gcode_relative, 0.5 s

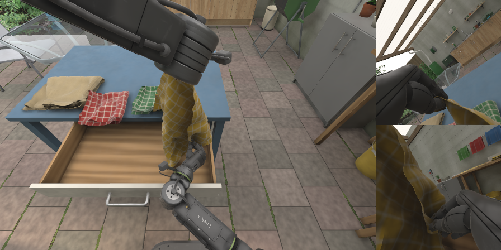R 469 -16 815, 94 14 -30, 22 -94 27, 0, tips 14 36 106, 19 43 106, 3 39 106, -11 38 102, -24 40 92. L 518 44 1122, 51 16 -84, -80 -25 -54, 0, tips 12 -34 105, 19 -41 105, 2 -39 106, -11 -38 102, -23 -40 91. Base. Head 0 50. Camera 130 0 1325, 64 0 -77, 0 -100 0

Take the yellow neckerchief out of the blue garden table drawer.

T1 G91 G1 X-2.2 Y-23.0 Z18.3 A-8.0 B-0.1 C4.8 S0.0
T2 G91 G1 X2.4 Y6.9 Z-0.2 A-0.2 B-2.4 C-3.9 S0.0
